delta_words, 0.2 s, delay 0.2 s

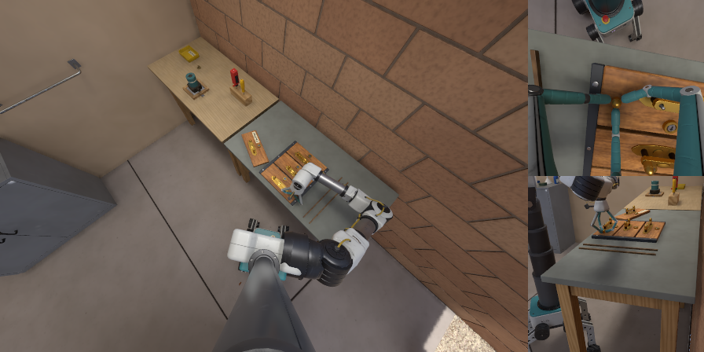R 186 1124 301, 0 100 0, -39 0 92, 20, tips 0 -16 167, 15 8 167, -14 8 166. Base. Camera 1125, 0 93 36, 100 0 0

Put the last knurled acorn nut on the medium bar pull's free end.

R left 1 down 1 close 1i498499500m501500501 B500500500
